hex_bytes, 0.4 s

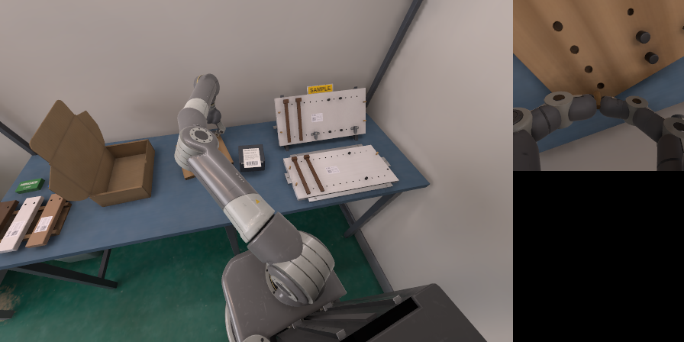R -242 695 778, -13 99 6, -97 -14 17, 1, tips 0 -14 157, 30 101 174, 0 11 159, -30 100 174. Base. Head -23 53. Camera 747, 0 80 61, 100 0 0

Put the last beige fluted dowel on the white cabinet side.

8486365F06AB5B29C4FFF8008008008007BA81F8008008008007E1800800800800800800
